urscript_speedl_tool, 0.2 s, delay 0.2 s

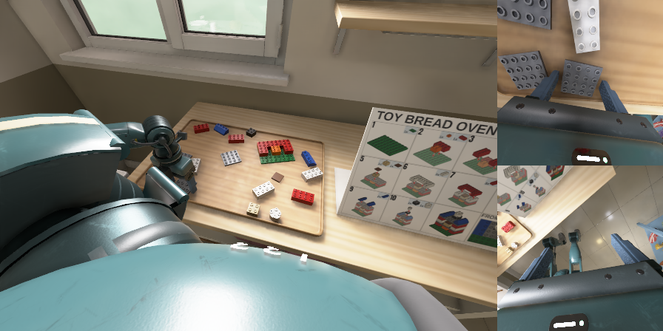R 438 165 33, 0 100 0, 77 0 -64, 110. L -213 474 348, 0 100 -1, 91 0 -41, 76. Base. Head 40 48. Camera 494, 0 74 67, 100 0 0

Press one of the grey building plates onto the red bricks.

speedl(in_tool([0.000, 0.000, 0.000, 0.00, 0.00, 0.00]), a=5) # right
rq_move(0) # right
speedl(in_tool([0.000, 0.000, 0.000, 0.00, 0.00, 0.00]), a=5) # left
rq_move(129) # left
set_base([0.000, 0.000, 0.00])
set_head([0.00, 0.00])
